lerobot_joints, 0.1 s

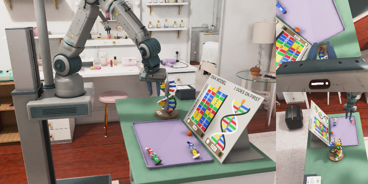R joints 31 26 -8 110 28 51 -120, 469 -220 977, 15 28 -95, -89 45 0, 26. Torso joints 533. Base. Camera 259 -1268 1319, 12 95 -30, 99 -13 -2
{"j1.pos": 30.7, "j2.pos": 26.0, "j3.pos": -8.0, "j4.pos": 110.0, "j5.pos": 28.4, "j6.pos": 51.4, "j7.pos": -120.4, "grip.pos": 24, "t1.pos": 533.1, "forward.pos": 0.0, "left.pos": 0.0, "turn_left.pos": 0.0}

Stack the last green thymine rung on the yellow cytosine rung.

{"j1.pos": 36.5, "j2.pos": 32.4, "j3.pos": -7.3, "j4.pos": 103.2, "j5.pos": 26.0, "j6.pos": 55.0, "j7.pos": -130.5, "grip.pos": 24, "t1.pos": 533.1, "forward.pos": -0.1, "left.pos": 0.0, "turn_left.pos": 0.0}
